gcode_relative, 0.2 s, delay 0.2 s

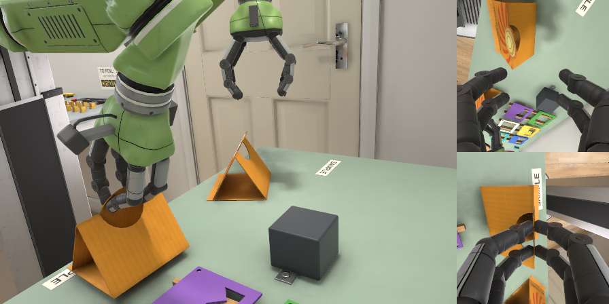R 314 -251 915, -46 20 -87, -80 34 50, 0, tips 18 -5 147, 18 8 147, -18 8 146, -18 -5 146. L 449 21 997, 3 -24 -97, 99 12 0, 64, tips 18 40 147, 18 -40 147, -18 -40 146, -18 40 146. Base. Camera 585 -640 1114, -28 90 -32, 96 26 -9

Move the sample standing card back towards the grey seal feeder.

T1 G91 G1 X-0.2 Y0.1 Z0.5
T2 G91 G1 X0.0 Y0.0 Z0.0 A0.0 B0.0 C0.0 S64.0
